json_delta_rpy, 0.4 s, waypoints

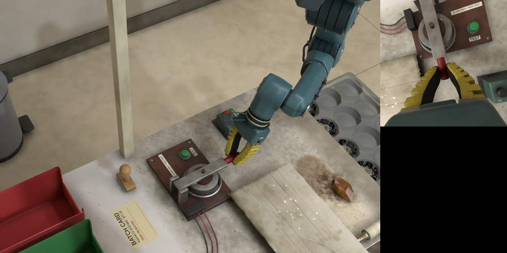R 254 -74 62, 35 -16 -92, -41 -91 0, 14. Base. Camera 1078 268 1274, -54 -32 -78, -55 83 5

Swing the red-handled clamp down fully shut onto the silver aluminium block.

{"arm": {"position": {"x": 0.0, "y": 0.0, "z": -5.2}, "rotation": {"roll": 0.2, "pitch": 0.4, "yaw": 0.0}, "grip": 0.07}, "base": {"forward": 0.1, "left": 0.2, "turn_left": 0.0}}
